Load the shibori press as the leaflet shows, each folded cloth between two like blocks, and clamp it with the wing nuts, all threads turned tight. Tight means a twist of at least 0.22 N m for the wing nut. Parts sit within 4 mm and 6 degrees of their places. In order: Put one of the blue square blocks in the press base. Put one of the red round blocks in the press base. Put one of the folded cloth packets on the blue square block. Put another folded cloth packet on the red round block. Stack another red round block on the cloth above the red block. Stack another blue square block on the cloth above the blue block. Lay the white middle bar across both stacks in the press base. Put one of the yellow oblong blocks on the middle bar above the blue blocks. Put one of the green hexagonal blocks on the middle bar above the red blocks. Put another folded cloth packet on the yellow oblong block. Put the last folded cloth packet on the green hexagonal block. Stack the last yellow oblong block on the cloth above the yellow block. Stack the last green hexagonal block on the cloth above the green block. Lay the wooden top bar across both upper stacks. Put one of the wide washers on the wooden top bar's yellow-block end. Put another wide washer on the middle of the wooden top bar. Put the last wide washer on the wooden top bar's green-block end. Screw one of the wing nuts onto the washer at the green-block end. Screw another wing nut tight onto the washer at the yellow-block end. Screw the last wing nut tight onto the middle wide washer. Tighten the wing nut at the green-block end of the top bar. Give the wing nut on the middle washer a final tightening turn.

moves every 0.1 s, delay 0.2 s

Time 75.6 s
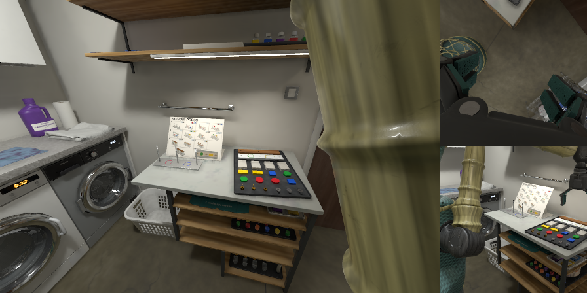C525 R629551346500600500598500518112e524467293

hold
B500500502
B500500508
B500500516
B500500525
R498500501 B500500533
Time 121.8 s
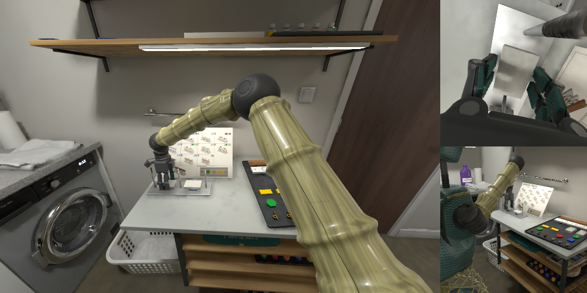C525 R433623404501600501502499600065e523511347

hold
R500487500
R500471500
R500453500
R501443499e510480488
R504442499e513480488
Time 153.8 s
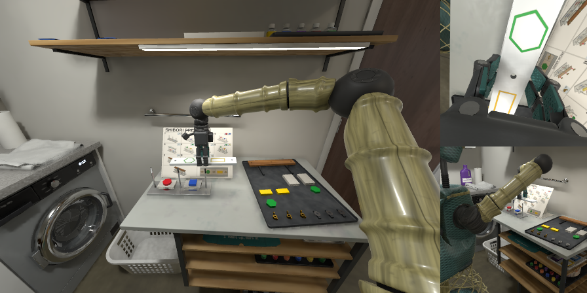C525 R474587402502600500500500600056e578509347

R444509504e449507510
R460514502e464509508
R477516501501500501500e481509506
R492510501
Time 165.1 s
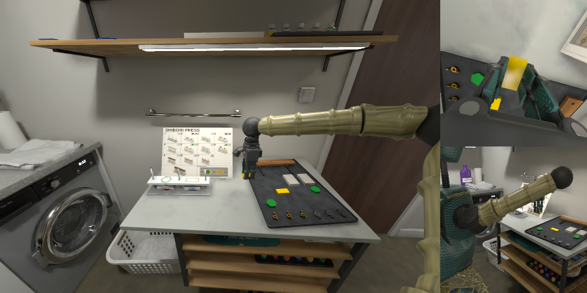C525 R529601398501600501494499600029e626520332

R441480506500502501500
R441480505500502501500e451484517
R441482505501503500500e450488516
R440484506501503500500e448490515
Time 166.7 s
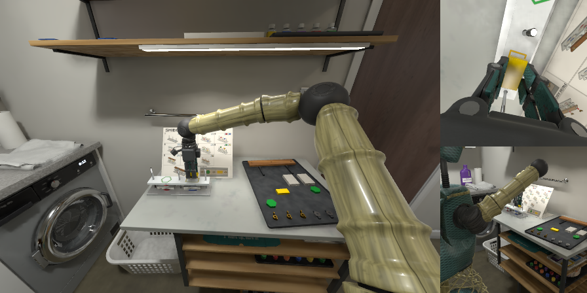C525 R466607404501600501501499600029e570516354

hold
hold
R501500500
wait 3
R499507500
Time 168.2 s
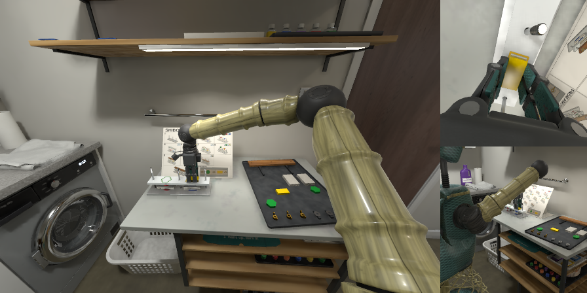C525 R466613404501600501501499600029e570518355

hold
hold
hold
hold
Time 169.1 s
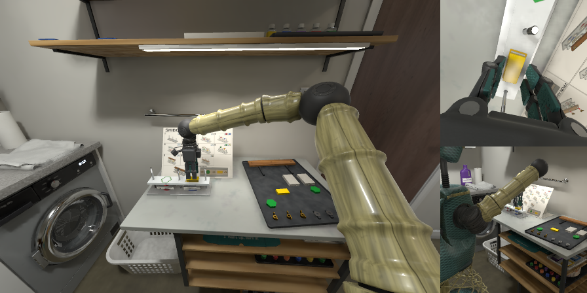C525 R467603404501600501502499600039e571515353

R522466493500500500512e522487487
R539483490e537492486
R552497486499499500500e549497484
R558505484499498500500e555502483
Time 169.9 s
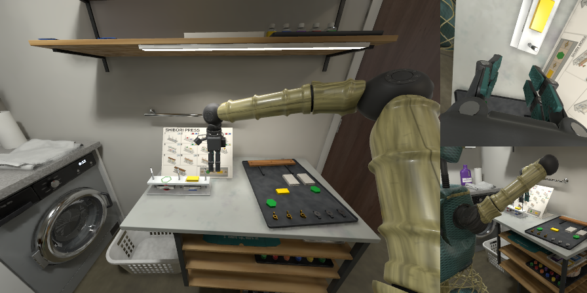C525 R501591394500600501499499600051e606511339

R558517483500497499500e552517476
R558518483500497499500e551520474
R558519483499498499500e551524473
R558519484499498499500e549526471
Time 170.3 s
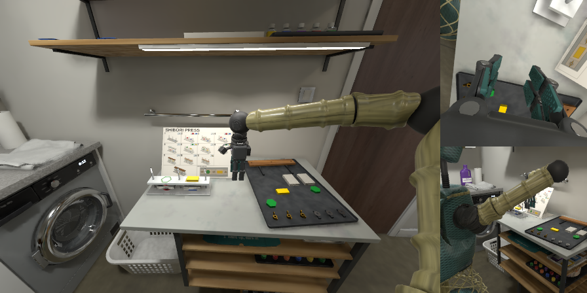C525 R527598387500600501494499600051e629518328

R556520485500498499500e547529470
R553522485500498499500e543531470
R547524486e537530472
R532523491e525525482
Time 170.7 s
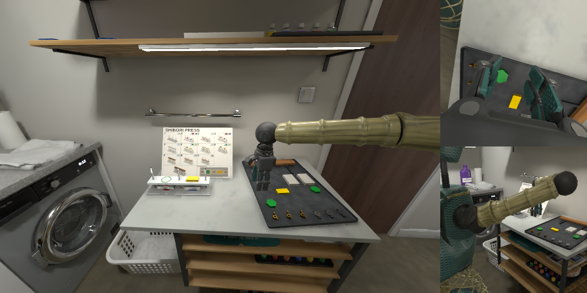C525 R551607380500600501491499600051e650531315

R518520495
R507512498
hold
R499499499500499500500
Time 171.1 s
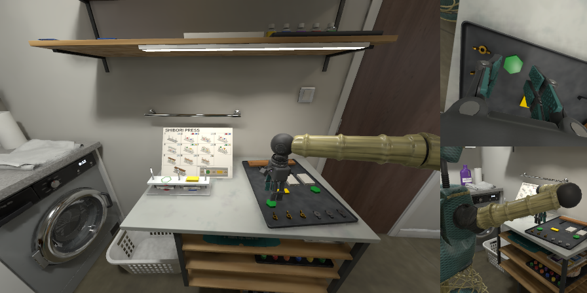C525 R561616377501600500491500600051e658539310

hold
R500500500
hold
hold
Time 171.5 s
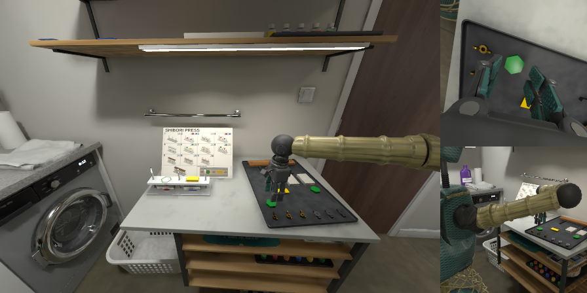C525 R561616377501600500490500600051e658539310

R499510500500501500500
R499520500
R499524500500501500500
R499522500
R499517500
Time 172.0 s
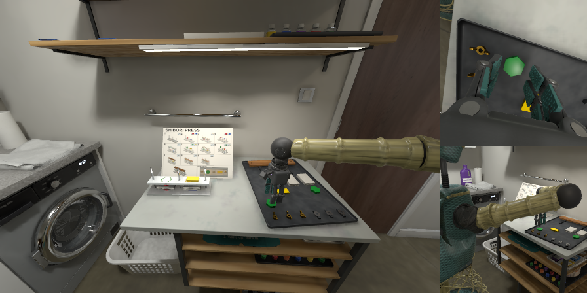C525 R561621377501600500491500600051e658540311

R499512500
R500506500
hold
hold
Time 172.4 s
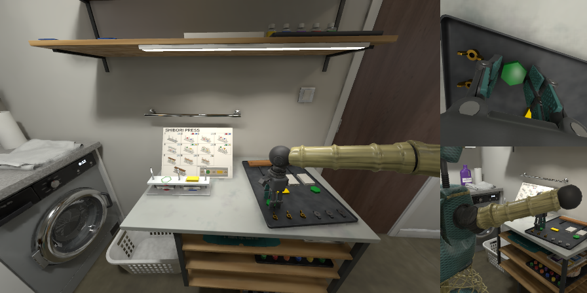C525 R560628377501600500492500600051e657542312

hold
R499500500500500499484
hold
hold
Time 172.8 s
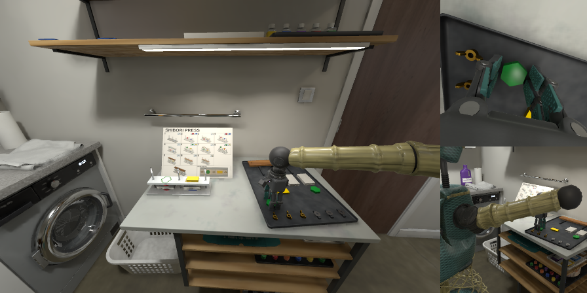C525 R560628378501600500492500600047e657541313

hold
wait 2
R499487500e502500497
R496472500
R483461503
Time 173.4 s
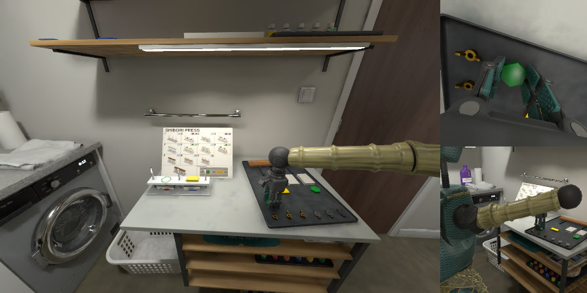C525 R560626377501600500492500600041e657541312

R468457506500501500500
R454462509e466467523
R446468511e458469529
R441474513500501501500e452469531
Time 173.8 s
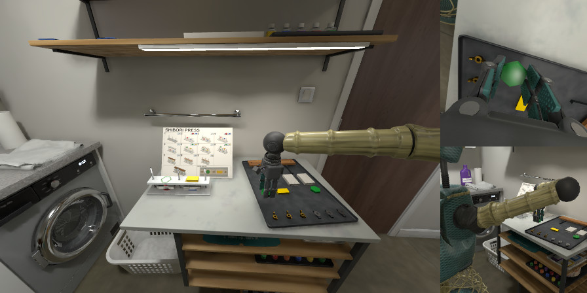C525 R548609380501600501493499600041e648530317

R440476513500502501500e450472529
R439477512e448474528
R439480512500502501500e447478526
R438482514e446481525
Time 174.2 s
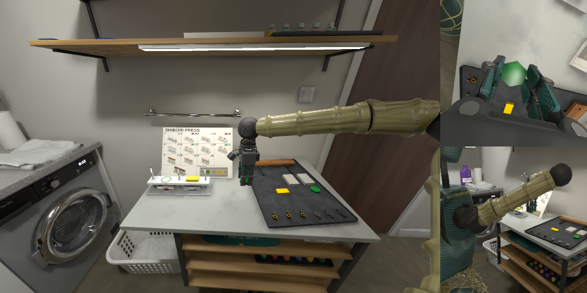C525 R523599385501600500494500600041e626517330

R437484514500502501500e444485523
R437486513e443487521
R438488513501502500500e443491520
R437489514501502501500e442494519
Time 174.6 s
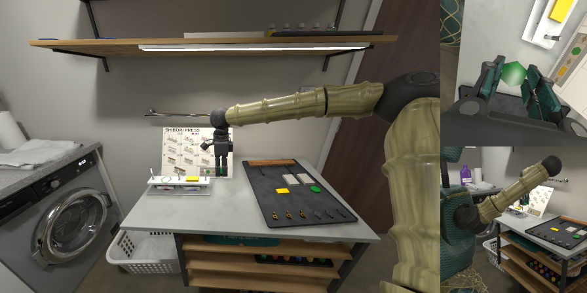C525 R496591391501600499497501600041e601509340

R437492514501502501500e442497517
R436493514501502501500e440500515
R436495514e439503513
R436498514501501501500e439506512
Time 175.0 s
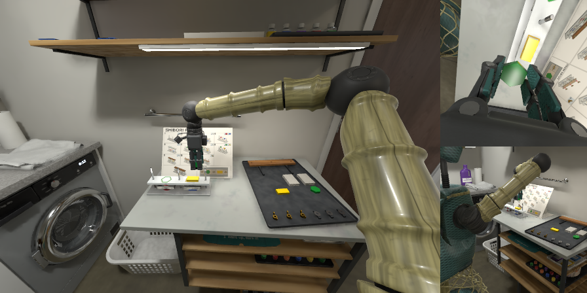C525 R468587397501600500500500600041e575508347

R436501515501502501500e438510511
R441510514e442515510
R450520512e450518509
R469532508e469519509
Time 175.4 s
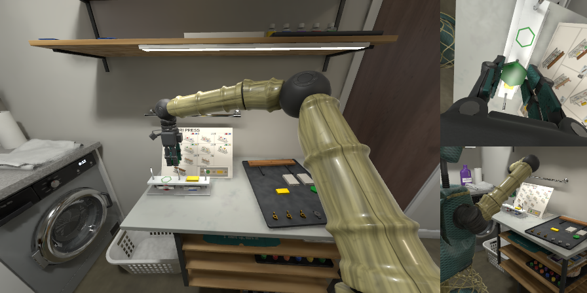C525 R441588402501600500502500600041e548512352

R486540504e486519510
R498538502
R501530501
R501516500500500500500
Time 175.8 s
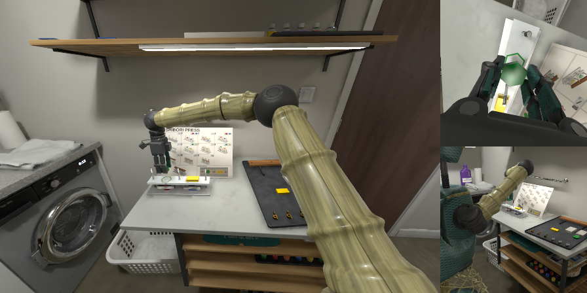C525 R432603404500600501502499600041e539520355

hold
hold
hold
R501507501
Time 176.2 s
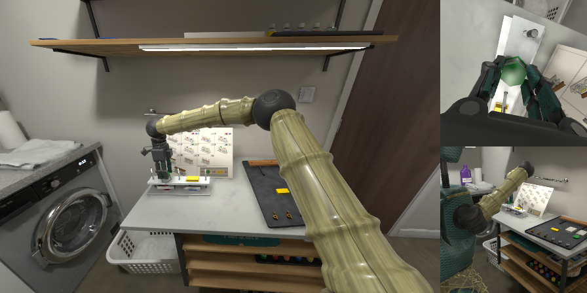C525 R432607404500600500502500600041e539521356

R501514501
R500514500
R500509500
R500504499
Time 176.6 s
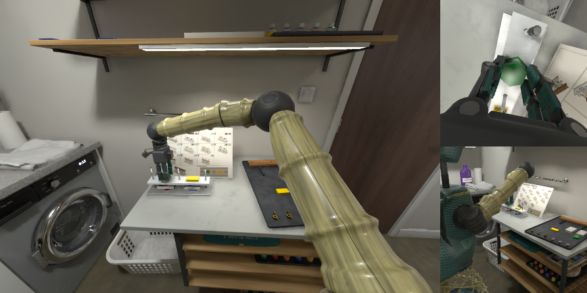C525 R432612404500600500502500600041e538523357

hold
R500500500
hold
R500500500500500499510
hold
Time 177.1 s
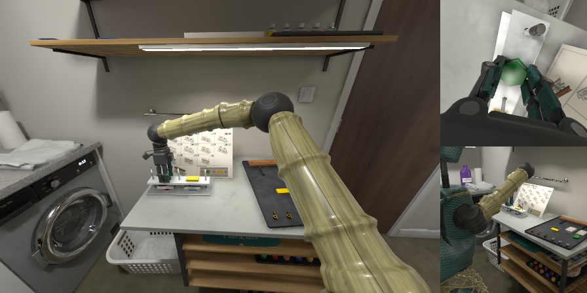C525 R433613404500600501502499600041e538523357

R499500499500500500500
hold
R500499500
hold
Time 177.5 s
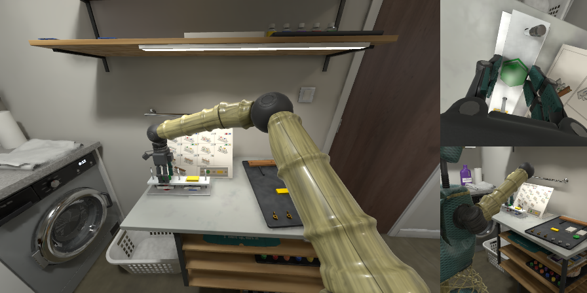C525 R432613404501600500502500600051e538523357

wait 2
R500486500e503497499
R500471500e504491496
R502456500e505484492
R505450500e507480489
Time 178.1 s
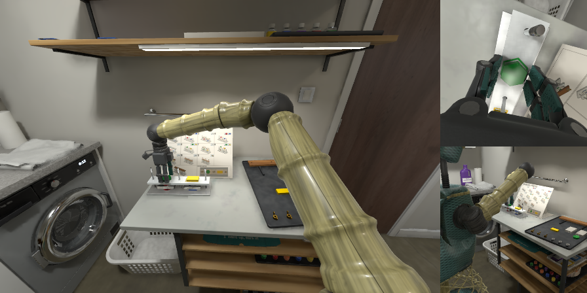C525 R432609404501600500502500600051e539521356

R520458502500501500500e519481491
R538471503500502500515e534484493
R554485505500505500500e548487494
R563495506500508500500e554490494
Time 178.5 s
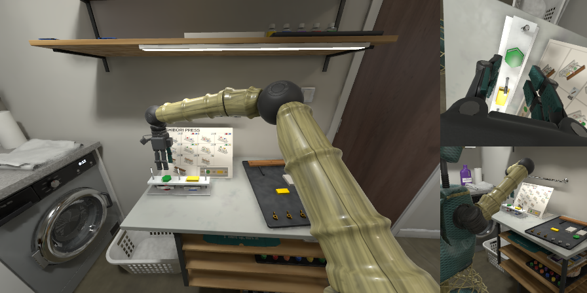C525 R439591405501600501503499600051e548513353

R566500506499511500500e555492492
R566503506499514500500e553494490
R566505506499518499500e551495488
R566506505499521499500e549496486
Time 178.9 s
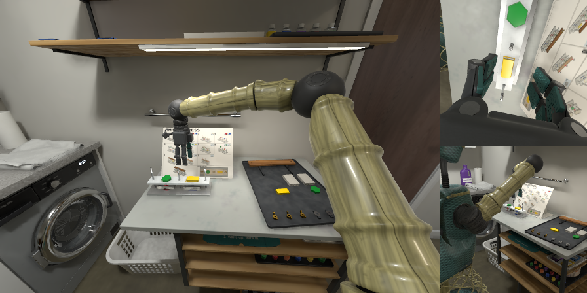C525 R465588407500600501516499599066e572509349

R566506506500522499500e548497484
R566507506500521499500e546498483
R565508506500521499500e545500483
R565509506500522499500e543502482
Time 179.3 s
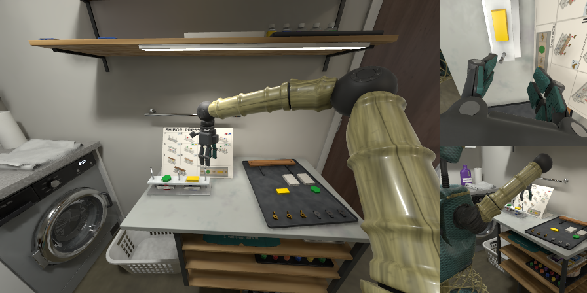C525 R494591410500600500545499589066e593508342

R565510506499522500500e541504481
R564511506499521500500e539505481
R565511506500521499500e539506481
R564511505500521499500e537507481
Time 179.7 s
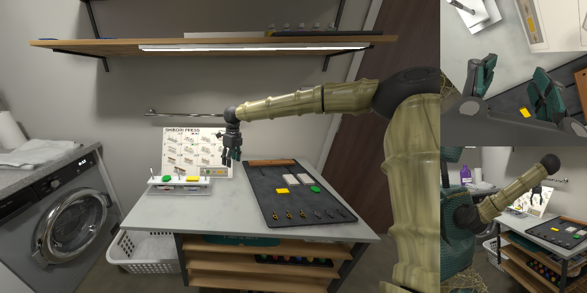C525 R523595413500600500572500570066e612509334

R564512505500521499500e535509481
R565512506500522499500e533510480
R565512506500521499500e531511481
R565511506500520499500e530512481
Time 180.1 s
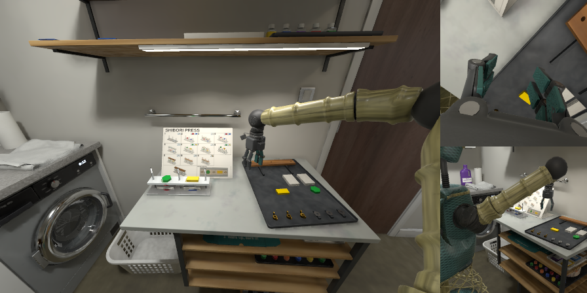C525 R551601415500600500590500544066e628514326

R565511506500517499500e528514482
R564512506500513499500e527516483
R560514505500510499500e525517486
R555516505500507499500e521516488
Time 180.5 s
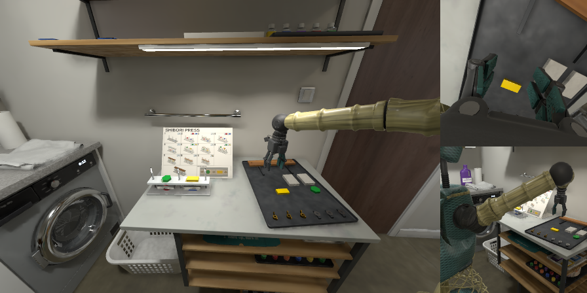C525 R580606418500600500599500517066e641520318

R540518504e515514492
R523518503500501499500
R508511501
R501503500
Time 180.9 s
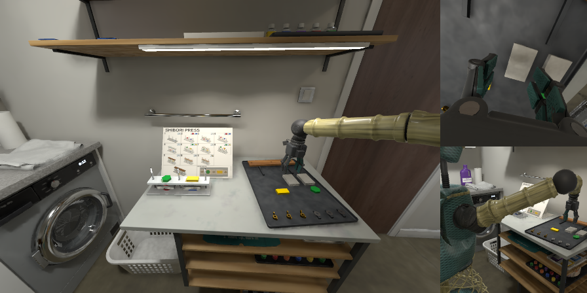C525 R600614420500600499600500508066e648527314

hold
hold
hold
hold
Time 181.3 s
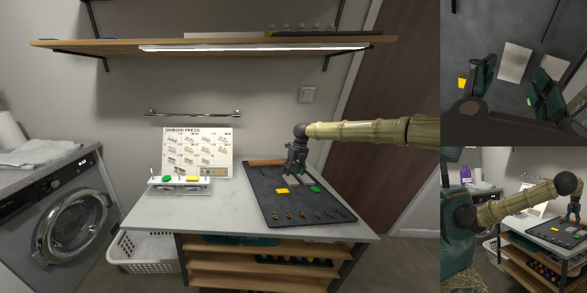C525 R602616420501600499600499508066e648527314

R499498500
R498498500
hold
hold
hold
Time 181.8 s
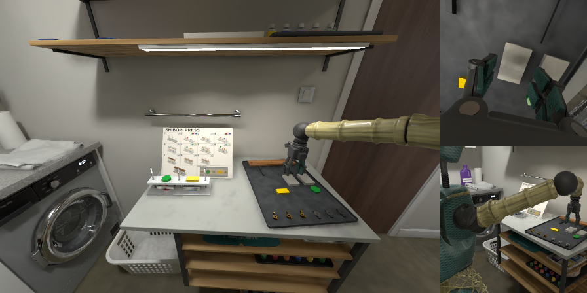C525 R601616420501600499600499508066e648527314

R499510500501500500500
R499519500
R500523500501500500500
R500521500e503510503
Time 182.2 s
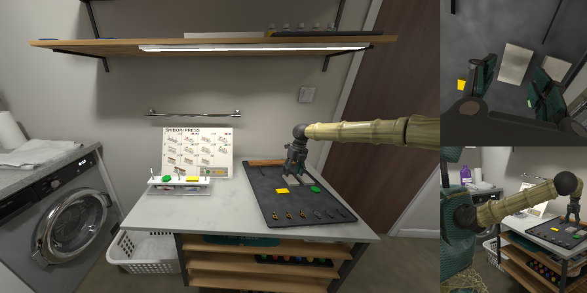C525 R601620420501600500600499508066e648528315

R499516499
R500511499
R500506499
hold
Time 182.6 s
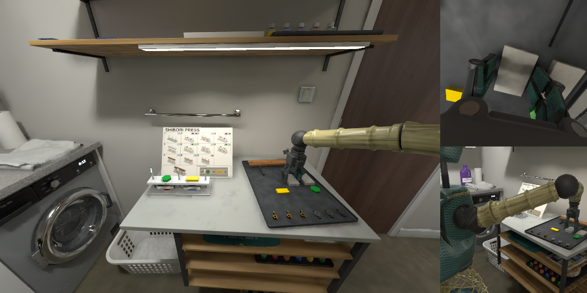C525 R601627420501600500600499508066e649531316

hold
R499499500
R499499500500500500485
hold
hold
